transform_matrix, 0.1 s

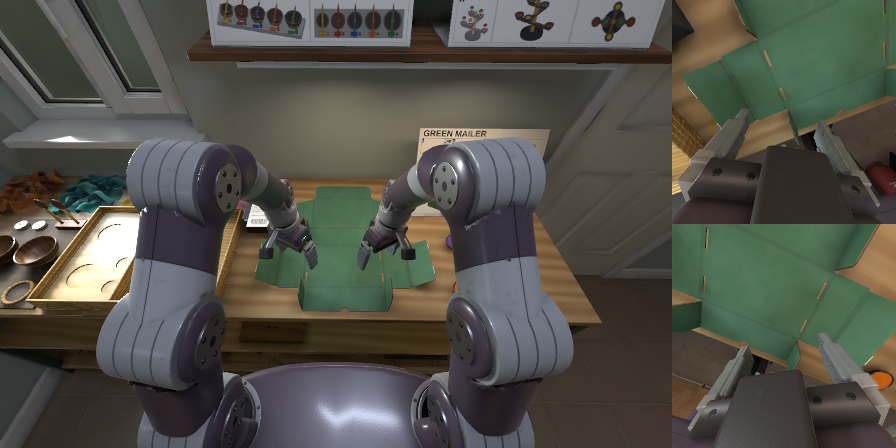R 429 -110 125, -1 11 -99, 53 -84 -10, 94. L 430 104 130, 0 -10 -99, -55 -83 8, 94. Base. Head 0 50. Camera 19 0 748, 64 0 -77, 0 -100 0
right matrix: 0.848 0.530 -0.012 0.429 0.528 -0.842 0.112 -0.110 0.049 -0.101 -0.994 0.125; gripper: 0.094
left matrix: 0.833 -0.553 0.004 0.430 -0.549 -0.829 -0.102 0.104 0.060 0.083 -0.995 0.130; gripper: 0.094
base: 0.000 0.000 0.000
head: 0.001 0.871

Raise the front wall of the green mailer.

right matrix: 0.657 0.753 -0.038 0.408 0.753 -0.653 0.086 -0.082 0.040 -0.085 -0.996 0.118
left matrix: 0.618 -0.786 -0.007 0.408 -0.784 -0.617 -0.067 0.101 0.049 0.047 -0.998 0.125
